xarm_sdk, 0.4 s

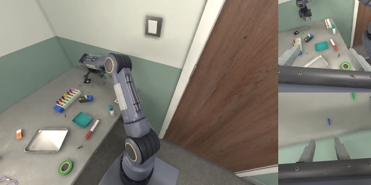R 583 -535 105, 10 -43 -90, 99 -2 13, 42. L 454 105 337, -6 -91 -42, -94 20 -28, 110. Camera 10 -71 659, 31 -60 -74, -89 -46 0
right.set_servo_cartesian([582.7, -534.7, 104.5, 172.0, 25.2, 85.3])
right.set_gripper_position(328)
left.set_servo_cartesian([454.3, 104.7, 336.6, -145.8, -59.5, -132.1])
left.set_gripper_position(850)

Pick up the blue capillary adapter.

right.set_servo_cartesian([607.1, -549.3, 53.3, 179.8, 32.7, 95.6])
left.set_servo_cartesian([454.1, 104.6, 336.7, -145.7, -59.5, -132.2])
